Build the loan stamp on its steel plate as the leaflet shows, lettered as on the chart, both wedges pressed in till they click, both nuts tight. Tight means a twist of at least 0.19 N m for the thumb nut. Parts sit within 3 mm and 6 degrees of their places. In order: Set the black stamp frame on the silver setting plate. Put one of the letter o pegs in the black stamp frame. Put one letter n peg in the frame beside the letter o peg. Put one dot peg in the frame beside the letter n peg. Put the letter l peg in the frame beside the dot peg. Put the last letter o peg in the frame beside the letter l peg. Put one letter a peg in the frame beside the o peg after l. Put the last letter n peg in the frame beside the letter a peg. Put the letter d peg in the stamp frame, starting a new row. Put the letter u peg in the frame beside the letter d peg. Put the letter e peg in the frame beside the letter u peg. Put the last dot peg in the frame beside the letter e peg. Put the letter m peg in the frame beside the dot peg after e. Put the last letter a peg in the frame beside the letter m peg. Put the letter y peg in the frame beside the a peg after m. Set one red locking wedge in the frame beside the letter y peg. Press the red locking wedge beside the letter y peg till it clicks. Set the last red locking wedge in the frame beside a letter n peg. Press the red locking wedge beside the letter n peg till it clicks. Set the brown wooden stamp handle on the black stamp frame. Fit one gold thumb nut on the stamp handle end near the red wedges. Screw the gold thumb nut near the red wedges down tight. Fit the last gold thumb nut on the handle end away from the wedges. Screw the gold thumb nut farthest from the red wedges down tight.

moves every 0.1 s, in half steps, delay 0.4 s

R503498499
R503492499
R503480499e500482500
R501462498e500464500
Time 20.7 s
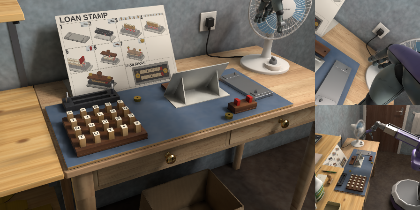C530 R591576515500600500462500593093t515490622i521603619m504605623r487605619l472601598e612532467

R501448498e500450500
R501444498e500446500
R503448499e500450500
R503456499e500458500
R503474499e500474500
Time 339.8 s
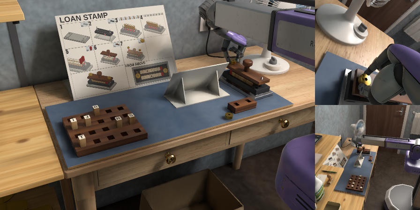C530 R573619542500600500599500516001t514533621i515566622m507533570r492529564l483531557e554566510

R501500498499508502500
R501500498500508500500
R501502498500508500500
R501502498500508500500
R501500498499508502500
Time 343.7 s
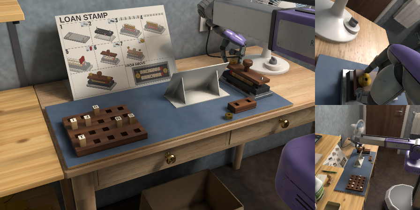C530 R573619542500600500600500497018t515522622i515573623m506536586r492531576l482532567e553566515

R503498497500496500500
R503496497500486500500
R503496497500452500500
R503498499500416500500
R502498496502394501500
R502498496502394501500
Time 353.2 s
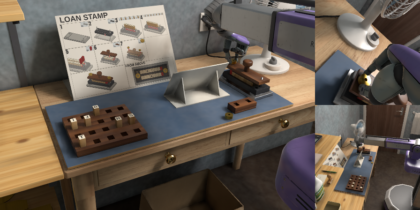C530 R573619542500600500590499544002t513532622i516565623m507533570r492529564l483531556e558566502

R501500498499504502500t499500500i500501500r499500500l499500500
Rt499499500r499500500l501500500
Rr500500499l501500500
Rt501499500i500499500r501500500l501500500
Rt501496499i500503500
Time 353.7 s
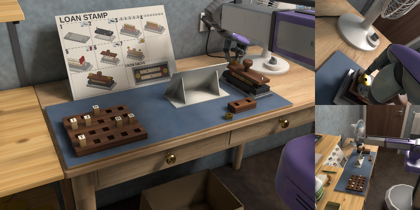C530 R573619542500600500590500545003t514531622i515566623m507533570r492529564l483531557e558566502

Rt502490499i500507500m500502505r500500504l500500506
Rt501492500i500509500m500501510r499499506l500500505
Rt500496501i500504500m500500510r499501509l499501507
Ri500500499m499502509l500500507
Rt500501500i500497500m499503505r500503506l500501509
Rm500502504r500502504l500501506
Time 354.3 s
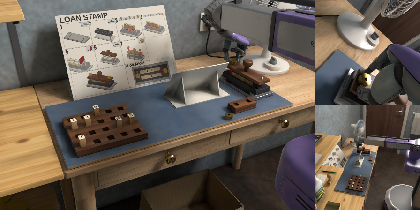C530 R573619542500600500590500543011t515526622i515571623m507533571r493529566l483531557e558566503

Rm500501503l500501502
R503496499l500501502
Rm500500502
hold
R501496498m500500501l500500501
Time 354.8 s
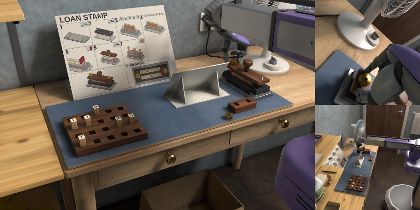C530 R573619542500600500590500543018t515522622i515573623m506536584r492531577l482532569e558566503

hold
hold
hold
R502490501t500501500i500499500
R502482501
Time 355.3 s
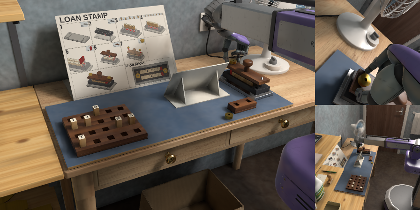C530 R573619542500600500590500543017t515522622i515573623m506536587r492531578l482532570e558565503

R501470498
R501460492
R496450468500502500500
R488444439500504500500
R481450413500506500500
R480460401500508500500
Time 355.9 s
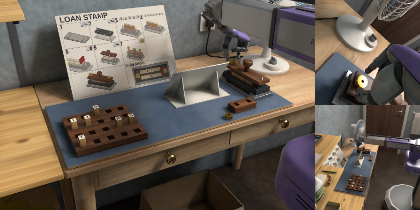C530 R573614542500600500590500543016t515523622i515572623m506536587r492531578l482532570e558563503

R480474395500508500500
R479488392498508499500
R479510392498508499500
R479528399498510499500
R480544401498510499500
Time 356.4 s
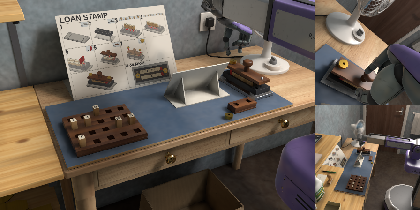C530 R569603524500600501592500539016t515523622i515572623m506536587r492531578l482532570e555553488

R480550401497508501500
R481552404499508502500
R481552404499508502500
R481554404498508499500
R481554408498508499500
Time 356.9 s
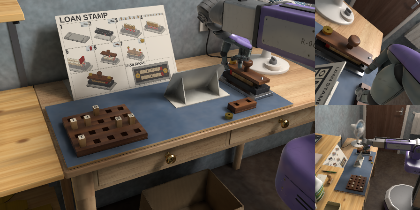C530 R564609499501600501595499532016t515523622i515572623m506536587r492531578l482532570e550556466

R486556423497508501500
R491554442497506501500
R496536468
R498514488
hold
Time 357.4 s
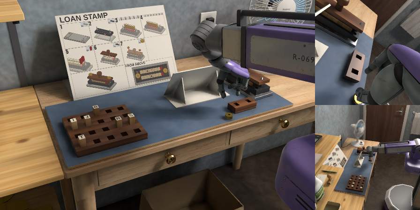C530 R559622475501600501597499526016t515523622i515572623m506536587r492531578l482532570e547567445

hold
hold
hold
hold
R502500501
hold
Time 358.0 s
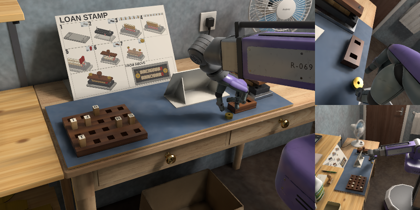C530 R557628469500600500597500524016t515523622i515572623m506536587r492531578l482532570e546572439

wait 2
R503508499
R503518499
R503522499
R503522499
R503522499
R502520501
R502512501
hold
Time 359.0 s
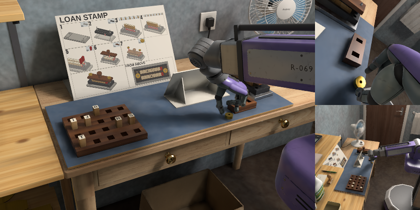C530 R558632469500600500597500524016t515523622i515572623m506536587r492531578l482532570e546576439

hold
hold
Rt500503500i500492499
Rt500505500i500491499
hold
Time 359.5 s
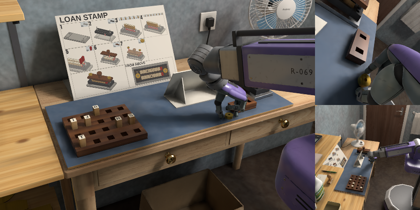C530 R558635469500600500597500524016t515523622i515572623m506536587r492531578l482532570e546578440

Rt500504500i500498500
Rt500502499i500501500
Rt501507498i501495499m500500498r500499498l501500499
Rt501511497i502489498m500498496r500499496l501499496
Rt501511496i502487497m500498496l502499496
Rt501512496m500498496r500499496l502499496
Rt501513497i502487497m500498496r500499496l501499496
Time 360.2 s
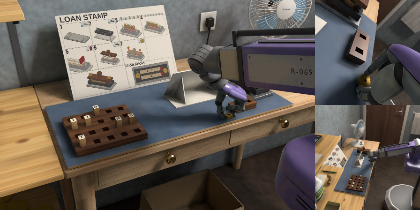C530 R558635469500600500597500524008t515527622i515565623m506536587r492531578l482532570e546578440

Rm500499496r500499496l501499496
Rm500499496r500499496l501499496
Rt501513496i501487497m500499496r500499496l501500496
R502494501502498501500m500499496r500499496
R505472504502494501500m500499496r500499496
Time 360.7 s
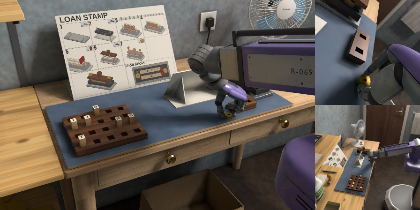C530 R558635469500600500597500524005t515529622i516564622m506533580r492530573l483531564e546578440

R507448509500486500500m500499496r500499496l500501498
R511440522500476500500
R515448532500466500500m500500497r500500497
R521460543500460500500
R526470547500458500500
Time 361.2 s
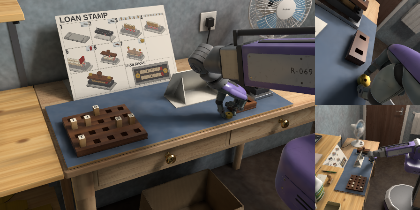C530 R558634470500600500597500526004t515529622i515564622m507532575r492528568l484530559e546577439

R531476551502458501500
R532480550502458501500m500501499r500501498
R534482550502458501500
R536482549502458501500
R540482546502458501500
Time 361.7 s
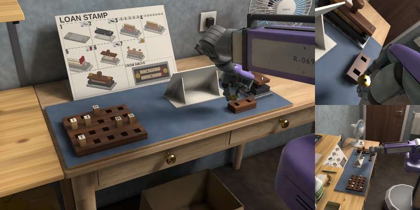C530 R562622478500600499586500552004t515529622i515564622m507532571r492528565l484531557e553567440

R542484545502458501500
R543484543502458501500
R544484541502458501500
R546482540502458501500
R550482537502460501500
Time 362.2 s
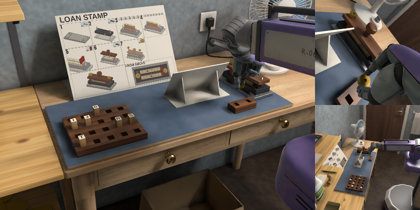C530 R570618490500600499562501579004t515529622i515564622m507533570r493529565l483531557e566563444

R551482534502460501500
R552484532502460501500
R551488529502460501500
R548492526502462501500
R532494517502476501500
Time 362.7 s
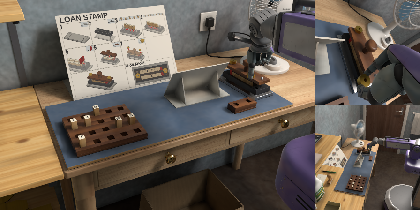C530 R581614501500600499530501596004t515529622i515564622m507533570r493529565l483531557e582560449

hold
hold
hold
R501500498
hold
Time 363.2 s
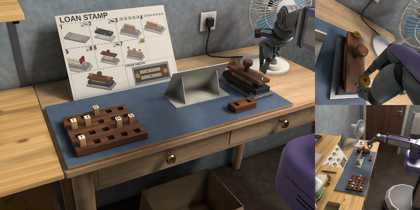C530 R592611508499600500499500600004t515529622i515564622m507533570r493529565l483531557e598558455

R501500498
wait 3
R500508500501498498500
R500518500
R502522501
R502518501
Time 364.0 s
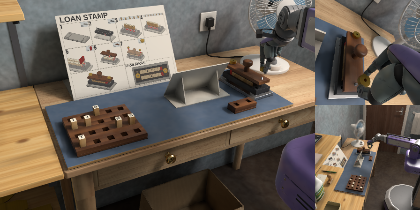C530 R592611508499600500499500600004t515529622i515564622m507533570r493529565l483531557e599559455

R503512499
R501504498
hold
hold
hold
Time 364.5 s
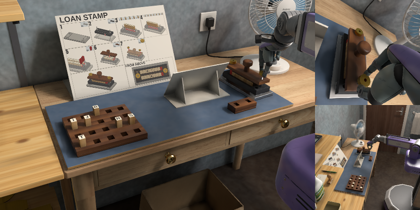C530 R592616508500600500498500600004t515529622i515564622m507533570r493529565l483531557e598562455

hold
R500496500
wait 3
R500502500
R502506501
R502508501498502499500
R503506499
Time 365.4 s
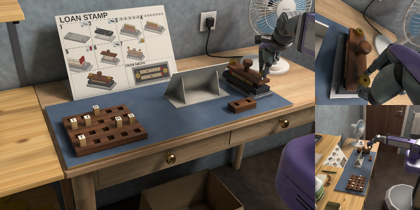C530 R592616508500600500498500600004t515529622i515564622m507533570r493529565l483531557e598562455

R501506498
R501504498
R501504498
R501504498
R501498498
